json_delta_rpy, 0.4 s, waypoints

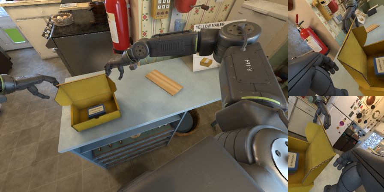R 588 -112 972, 8 26 -96, 65 72 25, 45, tips 13 10 104, 18 68 105, 3 68 105, -11 69 102, -23 70 92. L 613 156 973, 3 -27 -96, -51 82 -25, 45, tips 13 -10 104, 18 -68 105, 4 -68 105, -10 -69 102, -23 -70 91. Base. Head -28 50. Camera 141 -37 1345, 55 -30 -78, -47 -88 1

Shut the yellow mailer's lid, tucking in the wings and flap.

{"right": {"position": {"x": -5.3, "y": 53.8, "z": -5.0}, "rotation": {"roll": 0.0, "pitch": -0.2, "yaw": 0.0}, "grip": 0.57, "thumb": {"thumb_x": 0.1, "thumb_y": -0.9, "thumb_z": 0.0}, "index": {"index_x": 0.0, "index_y": 0.2, "index_z": 0.0}, "middle": {"middle_x": 0.0, "middle_y": 0.6, "middle_z": -0.1}, "ring": {"ring_x": 0.0, "ring_y": 0.1, "ring_z": 0.0}, "little": {"little_x": -0.3, "little_y": 0.5, "little_z": 0.3}}, "left": {"position": {"x": -12.6, "y": -55.6, "z": -5.0}, "rotation": {"roll": 0.0, "pitch": -0.1, "yaw": -0.1}, "thumb": {"thumb_x": 0.1, "thumb_y": 0.3, "thumb_z": 0.0}, "index": {"index_x": 0.0, "index_y": -0.4, "index_z": 0.4}, "middle": {"middle_x": 0.0, "middle_y": 0.5, "middle_z": -0.5}, "ring": {"ring_x": 0.0, "ring_y": -0.6, "ring_z": 0.0}, "little": {"little_x": -0.1, "little_y": 0.0, "little_z": 0.0}}, "base": {"forward": 0.2, "left": 0.1, "turn_left": 0.0}}
